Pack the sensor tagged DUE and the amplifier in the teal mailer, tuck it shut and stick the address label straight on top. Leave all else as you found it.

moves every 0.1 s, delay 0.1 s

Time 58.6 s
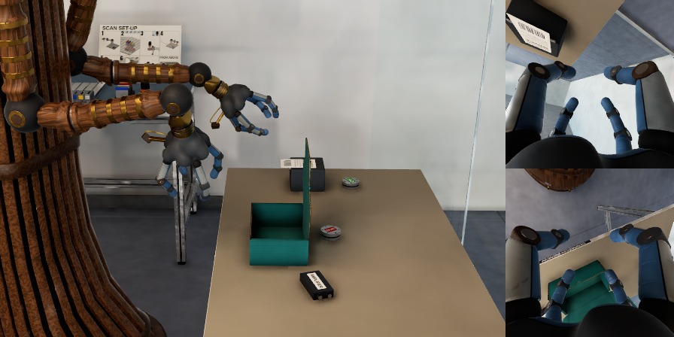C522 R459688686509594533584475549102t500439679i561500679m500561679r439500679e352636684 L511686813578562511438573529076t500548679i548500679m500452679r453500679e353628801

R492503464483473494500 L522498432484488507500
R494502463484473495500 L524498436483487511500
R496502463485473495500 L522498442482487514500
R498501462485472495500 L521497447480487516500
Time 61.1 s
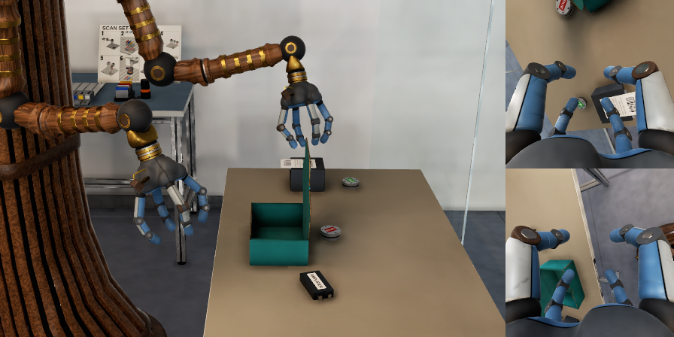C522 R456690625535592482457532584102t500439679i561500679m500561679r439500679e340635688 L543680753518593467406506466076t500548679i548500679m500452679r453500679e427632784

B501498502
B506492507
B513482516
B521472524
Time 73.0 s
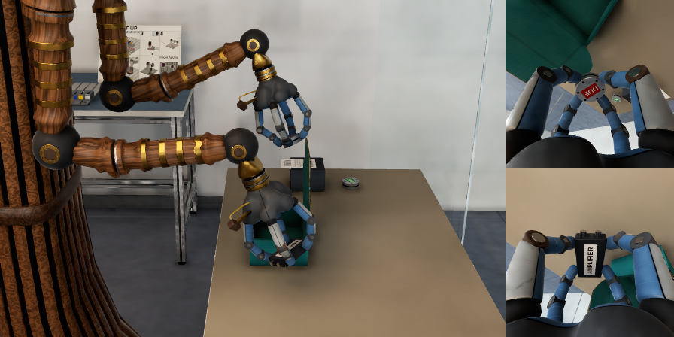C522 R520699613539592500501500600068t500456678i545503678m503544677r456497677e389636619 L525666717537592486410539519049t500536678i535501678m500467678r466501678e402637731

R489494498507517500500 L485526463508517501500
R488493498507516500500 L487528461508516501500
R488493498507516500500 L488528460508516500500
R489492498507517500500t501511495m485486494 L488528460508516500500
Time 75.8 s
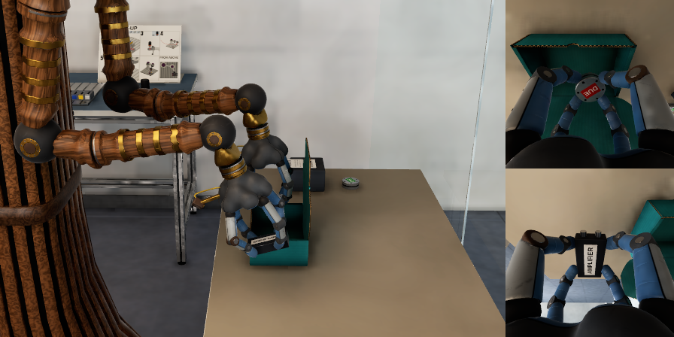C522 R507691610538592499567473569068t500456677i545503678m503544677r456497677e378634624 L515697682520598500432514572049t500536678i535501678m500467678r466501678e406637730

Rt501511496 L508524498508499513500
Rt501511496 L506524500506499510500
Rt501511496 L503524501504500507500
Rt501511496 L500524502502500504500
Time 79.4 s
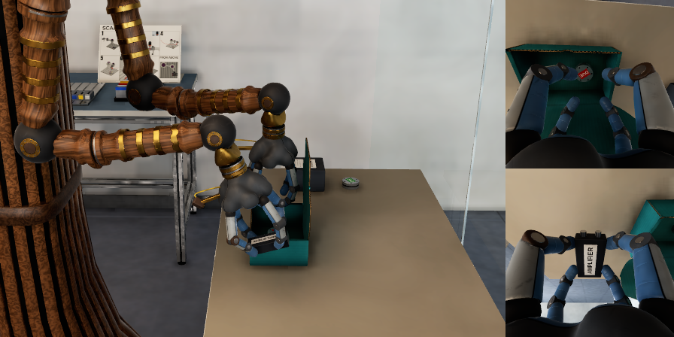C522 R508691611538592499567473569068t500456677i545503678m503544677r456497677e377634624 L513694685500600508427495568070t500545679i544500679m500456679r455500679e423635729

R503499536501500502500t501511496 L493491530491486501500t500513500i513500500m500486500r487500500
R504499546502499502500t501511496 L494494532490485501500
R505498550502499502500t501511496 L494494532490485501500i504500500m500496500
R505499551502499502500t501511496 L494494531490485501500
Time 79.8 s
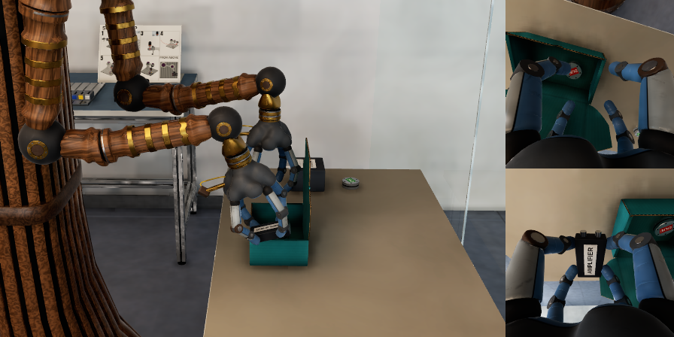C522 R509691628536593501567474569068t500456677i545503678m503544677r456497677e380635624 L511690698499600493414503551099t500559679i559500679m500441679r441500679e414636732

R505499551502499502500t501511496 L496495531490485501500
R505499551502499502500t501511496 L499496531490485501500
R505498550502499502500t501511496 L503497530490485500500
R504499546503499502500t501511496 L505498530491485500500
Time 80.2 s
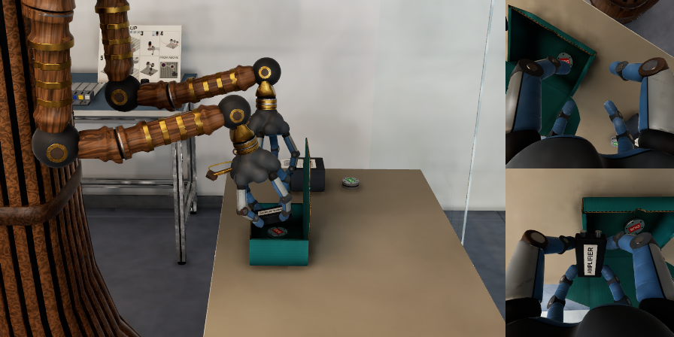C522 R512691651532595503568475569068t500456677i545503678m503544677r456497677e388636622 L510688711501597477404508528100t500560679i560500679m500440679r441500679e407637733

R503499536t501511496r515514494 L507498530491485501500
R501498525t501511496 L509499529490485501500
R500498513t501511496 L511499527490485500500
Rt501511496 L514499523490485500500
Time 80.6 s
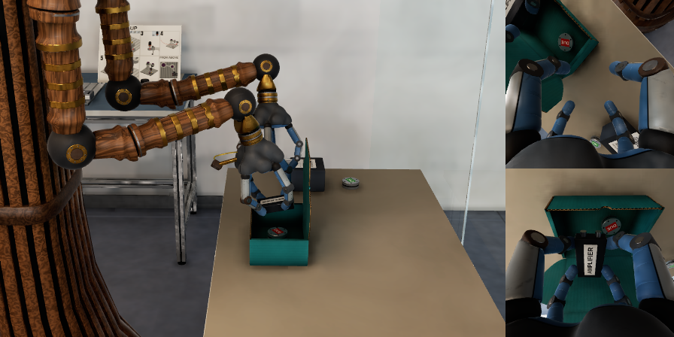C522 R514691666531595505568475569068t500456677i545503678m503544677r456497677e397637621 L515688724507593463401509504100t500560679i560500679m500440679r441500679e407637734

R500499499501500500500t501511496 L518500519490485500500
Rt501511496 L523500517490485500500
Rt501511496 L525500515490485500500
Rt501511496 L525501515491485500500
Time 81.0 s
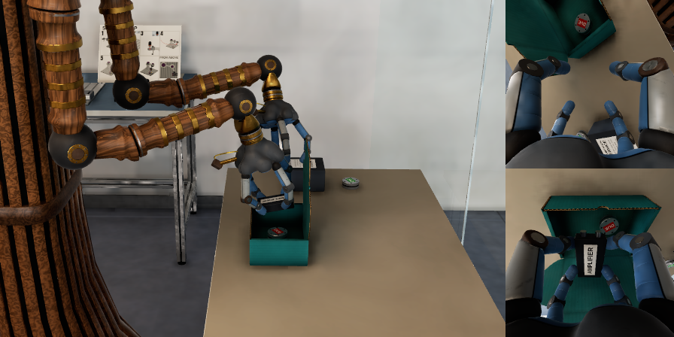C522 R514691667531595505568474569068t500456677i545503678m503544677r456497677e398637620 L524688732516586452402507479100t500560679i560500679m500440679r441500679e412636737

Rt501511496 L523501513491486500500
Rt501511496 L521500511492487500500
Rt501511496 L515500508494490499500
Rt501511496 L509499505496494499500
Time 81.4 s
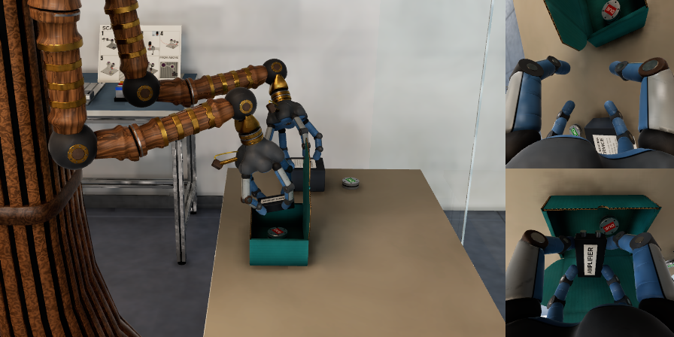C522 R514691667531595505568474569068t500456677i545503678m503544677r456497677e398637620 L535688738526579445409502459100t500560679i560500679m500440679r441500679e418636740

Rt501511496 L504499502
Rt501511496
Rt501511496
Rt501511496
Rt501511496
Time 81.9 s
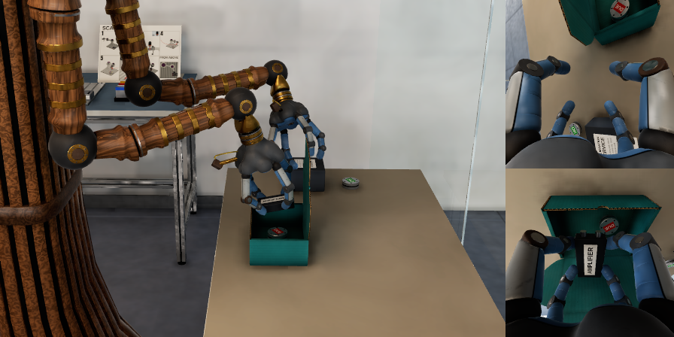C522 R514691667531595505568474569068t500456677i545503678m503544677r456497677e398637620 L537688739528578444410501456100t500560679i560500679m500440679r441500679e420635741

Rt501511496
Rt501511496 L499499498
Rt501511496 L499499497
Rt501510496
Rt501510496
Rt501511496
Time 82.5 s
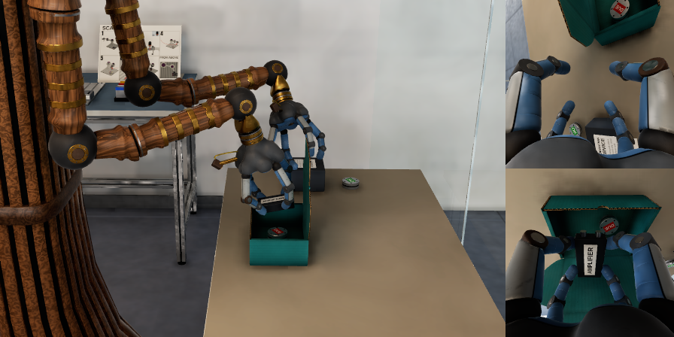C522 R514691667531595505568474569068t500456677i545503678m503544677r456497677e398637620 L537688738528578444410501456100t500560679i560500679m500440679r441500679e419636741

Rt501511496
R500502498500500502500t501511496 L504500498
R502508499499500504500t501511496 L511501497
R506518500498500508500t501511496 L523503494
R508527500497500512500t501511496 L535505491
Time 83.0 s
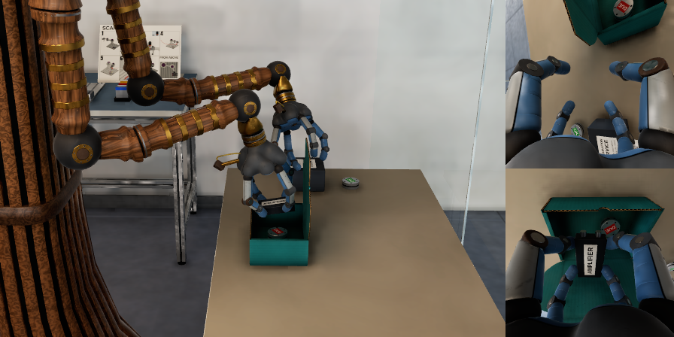C522 R514694667526596504569478569068t500456677i545503678m503544677r456497677e400637620 L541689738528578444410501456100t500560679i560500679m500440679r441500679e421635742

R510531499497500512500t501511496 L538506486
R508532499498500510500t501511496 L533505481e526492508
R504530499499500506500t501511496 L522503479
R500527499500500502500t501510496 L510501479
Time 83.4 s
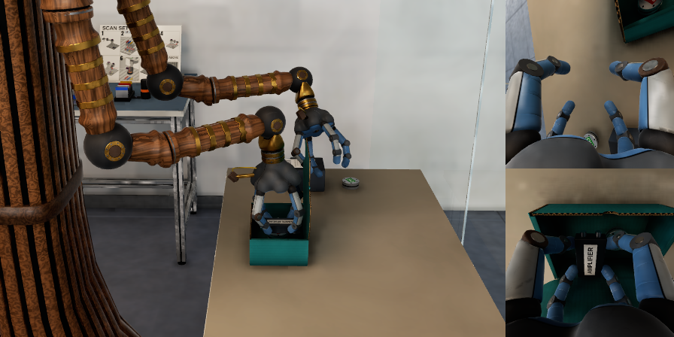C522 R519709666510600500572493569068t500456677i545503678m503544677r456497677e417635618 L557692731528578444410500456100t500560679i560500679m500440679r441500679e434632745

R499523499500500500500t501510496 L502500482
R499520499t501511496 L500499490
R499515499t501511497 L500499496
R500509499t501510497i483488493m489486495r514511495
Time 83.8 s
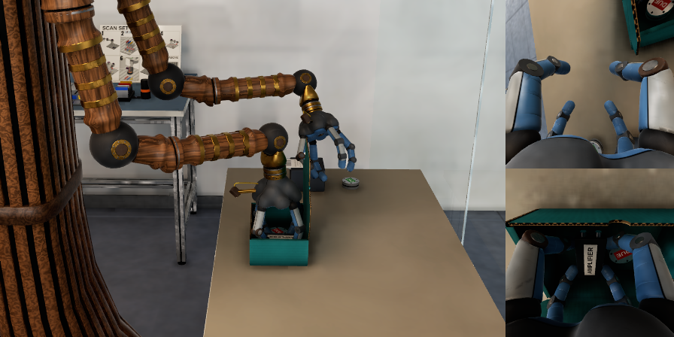C522 R518720666509600499572494569068t500456677i545503678m503544677r456497677e421635618 L559693725528578444410501456100t500560679i560500679m500440679r441500679e436631744

R500504499t501505498i492496497m496493498r507504498
Rt500500499i500500501m499500500r500501500
Rt500499500i501500500m500501500r499501500
Rt500498500i501499500m499502500r498501500
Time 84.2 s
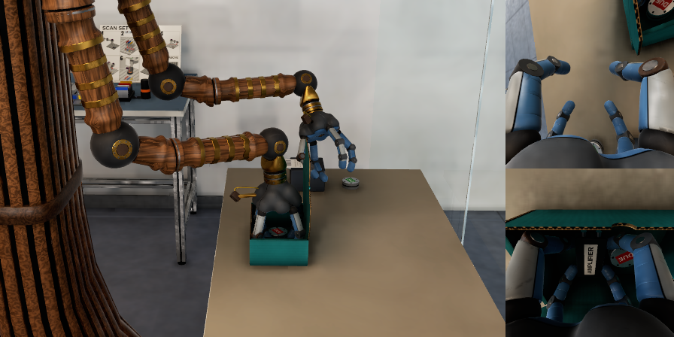C522 R519722666509600499572494569070t500455677i546504678m504545677r456496677e421635618 L559693725528578444410501456100t500560679i560500679m500440679r441500679e436631744

Rt500498500i502498500m499502500r498501500
Rt500498500m499502500r498501500
hold
Rr499501500
Ri501499499
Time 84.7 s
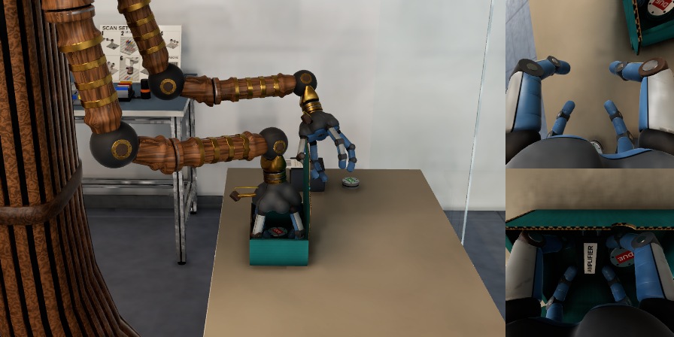C522 R519722666509600499572494569076t500452678i549503678m503547678r453497678e421635618 L559693725528578444410501456100t500560679i560500679m500440679r441500679e436631744

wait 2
Rt500501500
R499501499 L498499499
R499502499 L497499498
R499503500i499500501 L497499498
R499504500 L496499498
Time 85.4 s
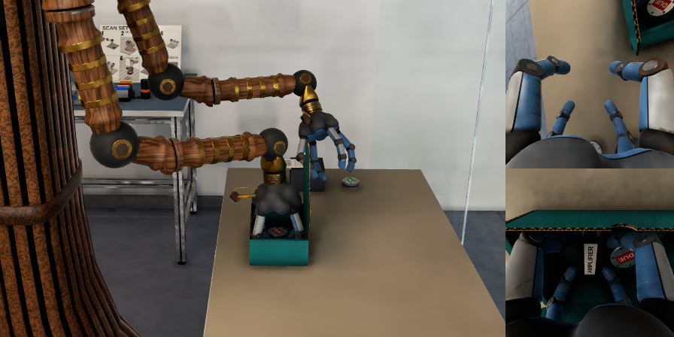C522 R519722666509600499572494569075t500452677i550503677m503548678r452497678e421635618 L558693725528578444410501456100t500560679i560500679m500440679r441500679e436632744

R500503499 L494499497
R500504499500500500500 L492499496
L487499495
R499504499 L482500494
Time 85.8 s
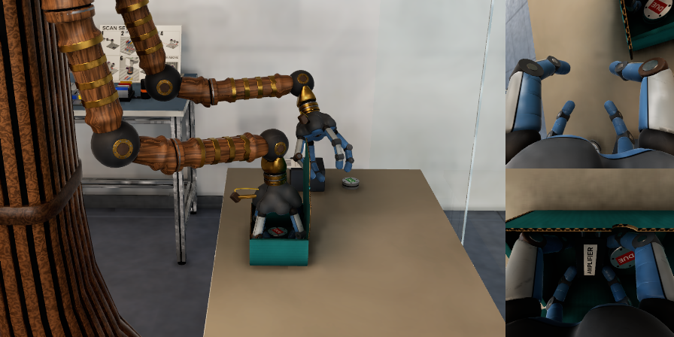C522 R519723666508600500572494569075t500452677i549502678m503548678r452497678e422634618 L556693724529578444410501456100t500560679i560500679m500440679r441500679e434632743

L479500493
Ri499501501r501500500 L478499490
L479499487
L480499485t500503501
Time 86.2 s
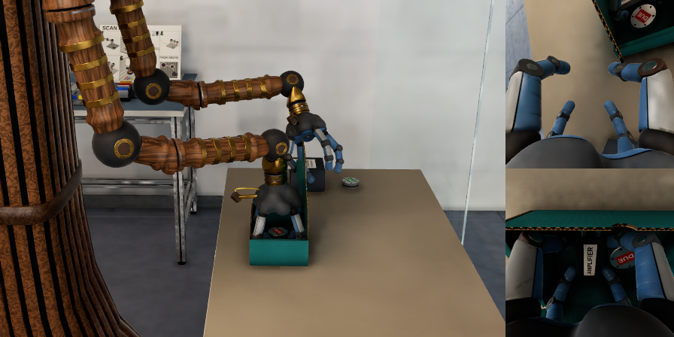C522 R519723666508600500572495569076t500452677i549502678m503548678r452497678e423634618 L548693722529578444410501456097t500557678i560500679m500440679r441500679e425634741

Rt500500499r501501499 L482499483
L484499481t500503501
Ri500501501 L486498481t500503500
L489497482
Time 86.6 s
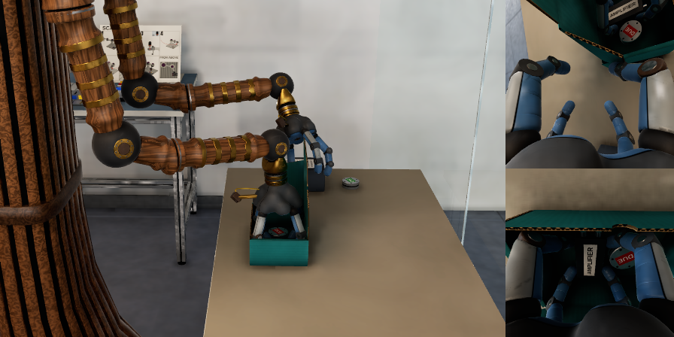C522 R519723667508600500572494569076t500452677i548502677m503548678r452497677e423634618 L540693715529578444410501456098t500558679i560500679m500440679r441500679e417636737

Ri500502501 L493497486
Rt500501500r502500500 L495498490
Lt500504501
Ri501502501
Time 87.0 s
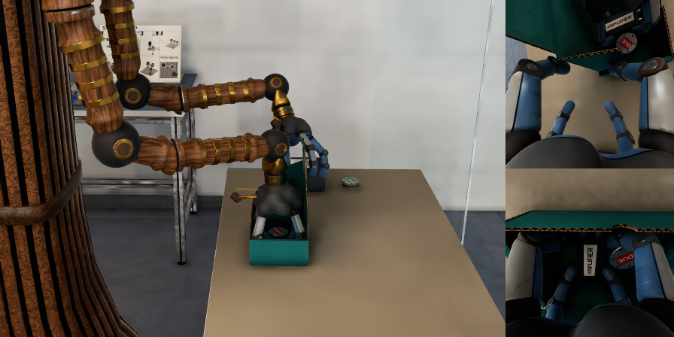C522 R519723666508600501572494569076t500452677i548503677m503548678r452497677e423634618 L537692710529578444410501456099t500559679i560500679m500440679r441500679e413636736

Rt500500501 L499499499
hold
Rr501501500
R499502499 L501498503
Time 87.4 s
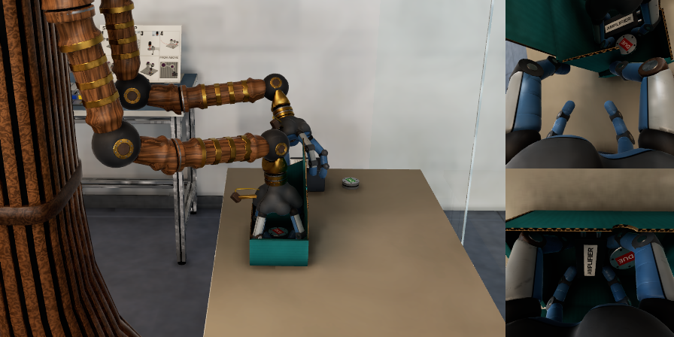C522 R519723666508600500572494569075t500453677i548503677m503548678r453497677e423634618 L537692709528578444410501456100t500560679i560500679m500440679r441500679e413636736

R499500499 L502496509t500502500
R499493499 L503494519500501500500t500501500
R499485500i501501501 L501492527
R498474500i500499500 L494490533
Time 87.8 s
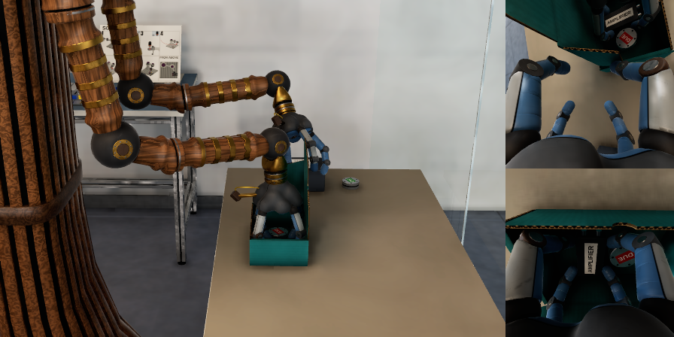C522 R519721666508600500572494569076t500452678i549504678m503548678r453498677e422635618 L538690716528578444410501457101t500562679i560500679m500440679r441500679e415636737

R496466499t500499500i500498500m499501500r498500500 L485489533501499500500t500497500i497500500m500502500r502500500
R491461498t500498501i501497500m498502501r497501501 L473491523503497499500t500491500i492500500m500508500r508500500
R486458495t500497501m498503501r496501501 L464494509504496499500t500487500i488500500m500512500r512500500
R483459487502504502500i502498500r497502501 L456497495505494499500t500487500i488500500m500512500r512500500
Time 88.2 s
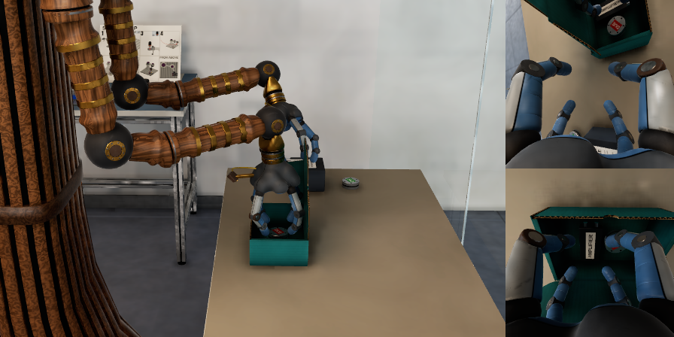C522 R517705666509600500572494569078t500451678i550502679m502549678r452498678e418635618 L530686728530579446411503454091t500556679i555500679m500445679r445500679e410636736

R483465481503506503500t500498500m499502500 L456499486506493499500t500487500i488500500m500512500r512500500
R489480486502504502500 L472500488505496500500t500487500i488500500m500512500r512500500
Rt500499500r499500500 L491500495t500494500i489500500m500511500r511500500
L500501499t500494500i495500500m500505500r505500500e500501505
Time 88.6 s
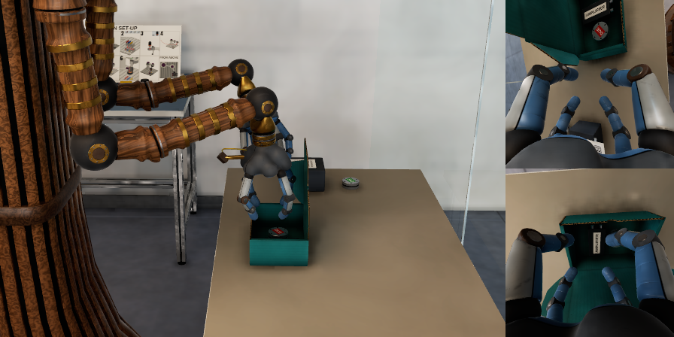C522 R510693660507600503576492565083t500449678i551501679m500551678r449500678e411636618 L515685725535582455415508448059t500539679i540500679m500460679r460500679e391636729

Lt500498500m500501500r501500500e499501507
R499499500t500498500i502499500m500502500r498500500 Lt500494498i494500498m500505498r505500498
R495491487503506502500t500492500i507499500m500508500r492500500 L489499489502497499500t500499500i499500500m500501500r501500500
R491482469507515506500t500487500i513500500m500513500r487500500 L476501474506493498500t500496498i495500498m500505498r505500498
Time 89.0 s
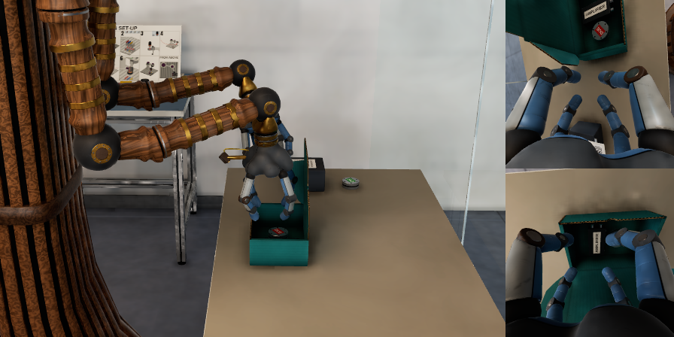C522 R511693660506600503577493564085t500447678i553500679m500552678r448500678e411636618 L516686725535582455415508448049t500534678i534500678m500465678r465500678e391636731

R489478457510520508500t500487500i514500500m500514500r486500500 L475503459509491498500t500502501i501500501m500500501r499500501e458491493
R490479453512522508500 L483504451510491498500
R495481456512522509500 L494506449510491498500t500502501r499500501
R500483461511522509500 L501510450509491498500
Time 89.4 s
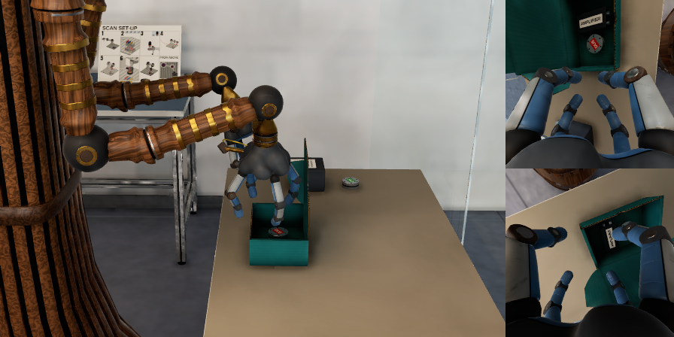C522 R507684642499598518593494536113t500433678i567500679m500566678r434500678e407636617 L507688707541586471422517439050t500535679i534500679m500465679r465500679e375633728

R507485468511523509500 L508514452508492498500
R513487476512523509500 L513517455507493498500
R517488482512522509500 L518520459506494498500
R519489485511522509500 L521523464505495498500
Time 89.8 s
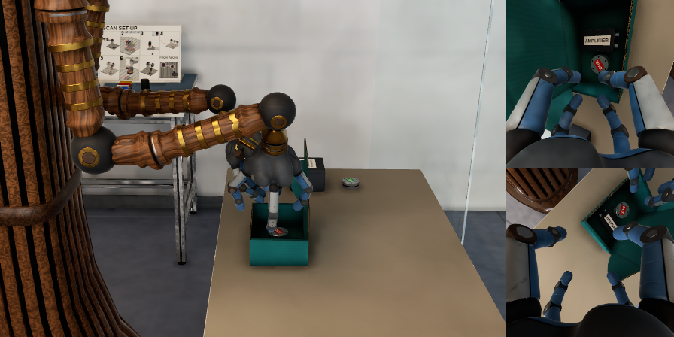C522 R511678630496593537600504502115t500433678i567500679m500567678r433500678e412636613 L512695687546588487431526433050t500535679i534500679m500465679r465500679e378634727

R520490485511522508500 L522526474503496498500
R521490486512522508500 L520530484502498499500
R520489487512522508500 L514530492
R520489487511522507500 L507526498500500500500
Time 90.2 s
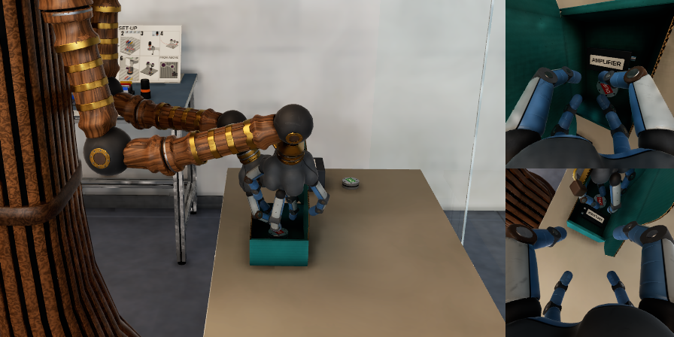C522 R521673624499584554593520470115t500433678i568500679m500567678r433500678e420635608 L522708676548587495435532431050t500535679i534500679m500465679r465500679e394636728

R519491489511522507500 L502520501
R518493492512522508500 L500513502
R517495497512522508500 L499507502
R516499502511523507500 L499505502
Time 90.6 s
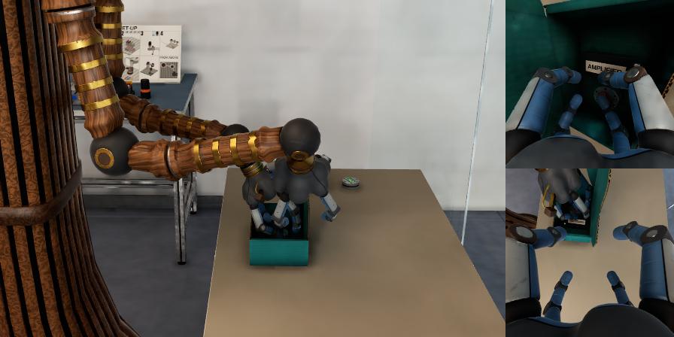C522 R530669620510574567575539446115t500433678i568500679m500567678r433500678e425634604 L523715676548587495435532431048t500533678i534500679m500465679r466499678e398636728

R515502507511523507500
R515502509511522507500 Lt500503501r498502501
R514502511511522507500 Lt500504502r497503502
R513503512511523507500 L499504502
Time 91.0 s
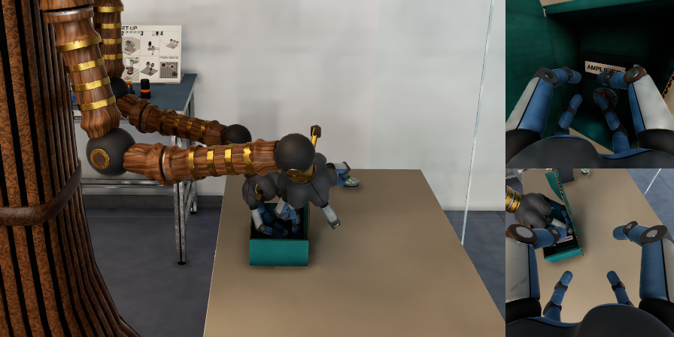C522 R538669623525564573547557433115t500433678i568500679m500567678r433500678e423634605 L523715675548587494435531431047t500532678i534500679m500465679r467499678e398636728

R511504516511522507500 Lt500505502r496503502
R508504523510520506500 Lt500505502r495503502
R504505524508516505500
R500504521505511503500 Lt500506503
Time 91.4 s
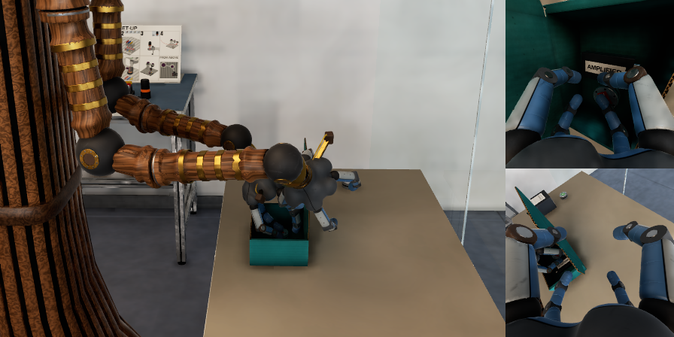C522 R543671629539557572521571433115t500433678i568500679m500567678r433500678e416635609 L523715676548587494435531431048t500533678i534500679m500465679r468499678e398636728

R499502513502506501500 Lr494503503
Lt500506503
R499499502500501499500 Lr493503503
Lt500507503
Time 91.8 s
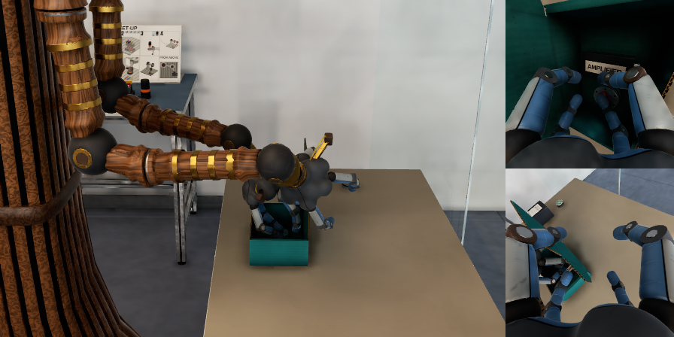C522 R544672634545555570511575434115t500433678i568500679m500567678r433500678e411636611 L523715676548587494435531431048t500533678i534500679m500465679r467500678e399636728

Lr492503503
R500499504499499499500
R500499508498497499500 Lt500507503r491503503
R501498514497495497500 Lt500508503
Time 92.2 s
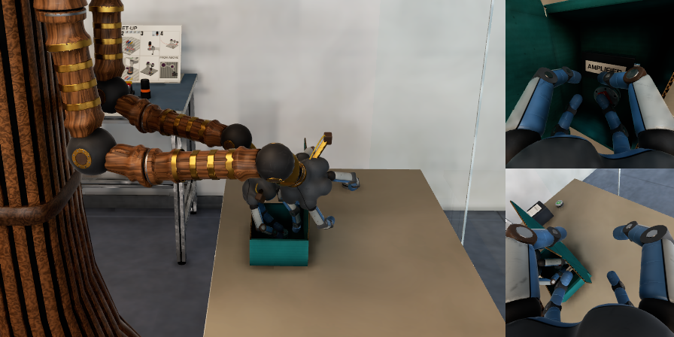C522 R544672635545555570512574434115t500433678i568500679m500567678r433500678e411636612 L523715676548587494435531431048t500533679i534500679m500465679r467500678e399636728

R502496519495492495500
R502494521494489492500 Lr490503503
R502493519493485489500 Lt500508503
R501493517492483487500
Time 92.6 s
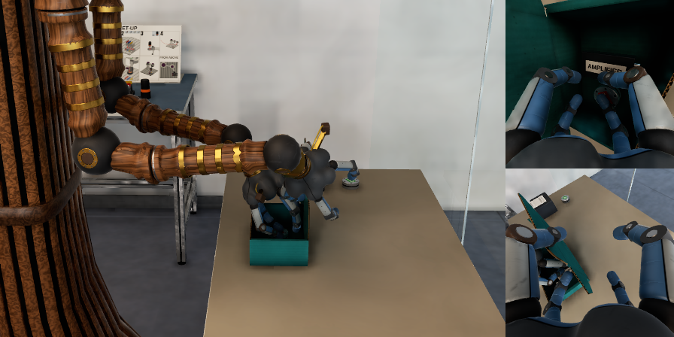C522 R545670643541556572529567431115t500433678i568500679m500567678r433500678e413636611 L523715676548587494435531431049t500534679i534500679m500465679r467500678e399636728

R499492515492482486500 Lt500509503r489503503
R496492513491481485500
R494494513490481485500 Lr489502503
R494495514488482486500t500499500
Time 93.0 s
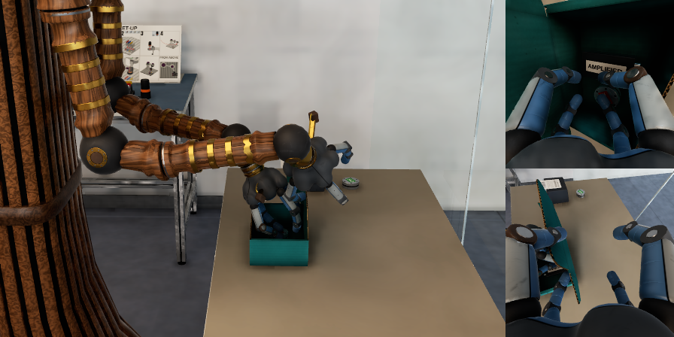C522 R544667649532558574561547436114t500433678i568500679m500567678r429499678e418635611 L524715676548587494435531431049t500534679i534500679m500465679r466501678e399636728

R494496515486483486500t500498501r506502501
R495498516483486486500r508504501 Lr490502504
R496500516480489486500r510505500
R497503515478492487500r512506500 Lt500509503
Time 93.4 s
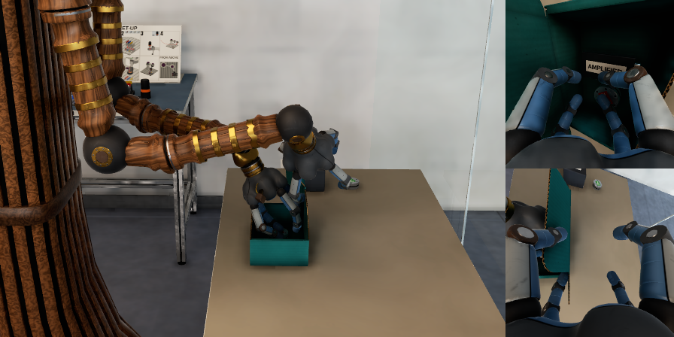C522 R541666655527569567582520446113t500435679i568500679m500567678r425496679e419635611 L524715676548587494435531431050t500534679i534500679m500465679r465500678e399636728

R499506515477496488500t500495500r513507499
R501510511477501490500r513508499 Lr489502504
R501513508478506492500t500493501r513508499
R502513504482508494500t500493501r510508499
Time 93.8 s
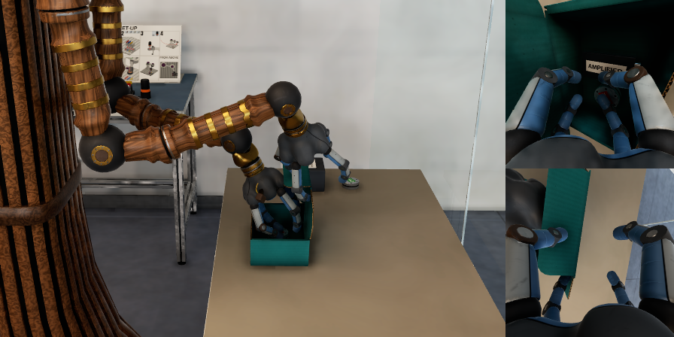C522 R541670658535583542584491447114t500434678i568500679m500567678r433499679e417636614 L524715676548587494435532431050t500535679i534500679m500465679r465500678e399636728

R503510501487508497500r506506500
R502504499495504499500r502504500 Lr489501504
R499497498504498499500t500499500r498502500
R497492495512494500500t500501500r497501500
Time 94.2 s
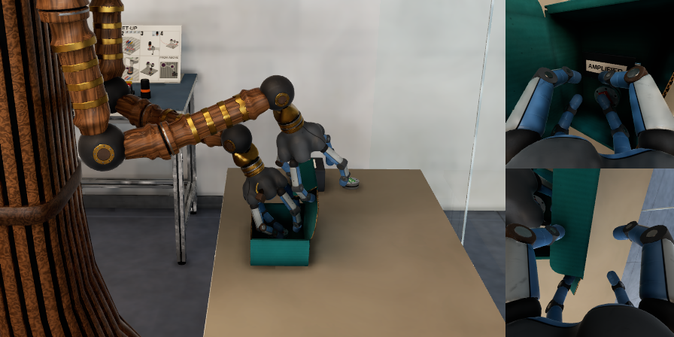C522 R542672659540587529580482443119t500429679i568500679m500567678r440504678e416636616 L524715676548587494435531431050t500535679i534500679m500465679r465501678e399636728

R496489493518493503500r496499500
R498490489521496506500t500501500i498500500m500498500r497497500
R500492486522501508500t500505500i493500500m500493500r502496500 Lt500508503
R500492483521504510500t500507499i490500499m500490499r506497499 Lt500507503
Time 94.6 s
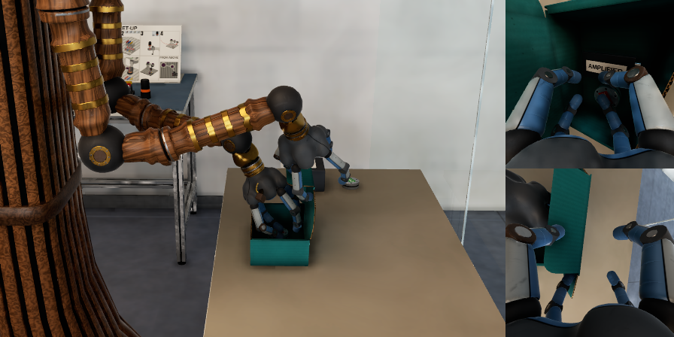C522 R541668657533580550585499447119t500429679i567500679m500567678r437503678e416636614 L524715676548587494435531431050t500535679i534500679m500465679r465500678e399636728

R500492479519506510500i493500499m500494499r505498499 Lr489500505
R502490475514506508500t500499500i506500501m500506501r493499501 Lt500507502
R503486471509504505500
R507487467i507500501e514497486
